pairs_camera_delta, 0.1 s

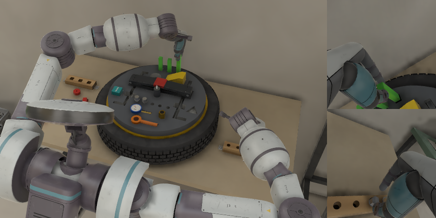R 370 139 1683, 0 71 70, 75 -47 47, 17, tips 22 32 153, 23 84 155, 9 54 93. L 73 -250 1824, 0 71 70, -32 66 -67, 3, tips 21 -41 153, 24 -74 155, 9 -56 78. Base. Camera 1359, 0 -72 -70

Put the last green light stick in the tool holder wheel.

R: position x=+0 y=+0 z=+0 thumb thumb_x=+0 thumb_y=+0 thumb_z=+0 index index_x=+0 index_y=+0 index_z=+0 middle middle_x=+0 middle_y=+0 middle_z=+0 | L: position x=+0 y=+0 z=+0 grip=-3 thumb thumb_x=+3 thumb_y=-15 thumb_z=-4 index index_x=+2 index_y=+14 index_z=-5 middle middle_x=+0 middle_y=+0 middle_z=+0 | base forward=+0 left=+0 turn_left=+0.0
